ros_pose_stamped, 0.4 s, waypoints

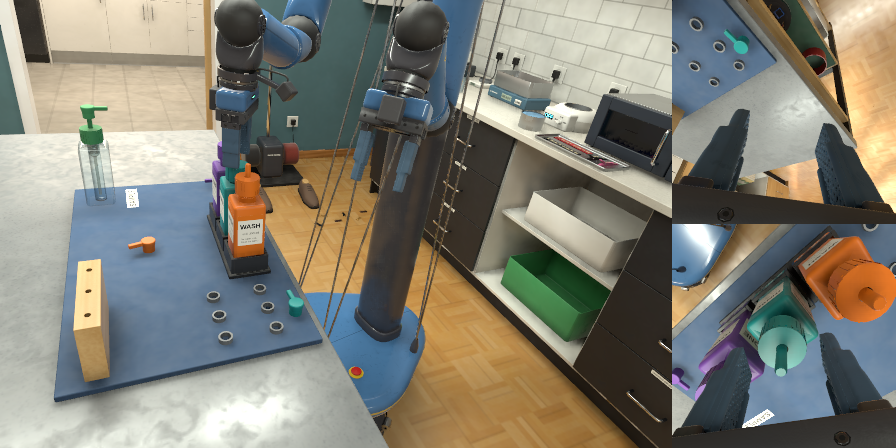R 498 151 205, 1 -2 -100, 65 76 -1, 58. L 390 414 254, 35 23 -91, -54 84 0, 56. Base. Camera 830 881 532, -54 -68 -50, -82 57 12
right_pose: {position: {x: 0.4981, y: 0.1507, z: 0.2051}, orientation: {x: 0.347, y: 0.938, z: -0.010, w: 0.008}}
right_gripper: {position: 0.0577}
left_pose: {position: {x: 0.3897, y: 0.4139, z: 0.2538}, orientation: {x: -0.273, y: 0.938, z: 0.060, w: 0.206}}
left_gripper: {position: 0.0556}
base: {forward: 0.0000, left: 0.0000, turn_left: 0.000}

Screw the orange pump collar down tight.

right_pose: {position: {x: 0.5054, y: 0.1585, z: 0.2312}, orientation: {x: -0.113, y: 0.993, z: -0.027, w: 0.026}}
left_pose: {position: {x: 0.3899, y: 0.4137, z: 0.2541}, orientation: {x: -0.273, y: 0.938, z: 0.060, w: 0.206}}
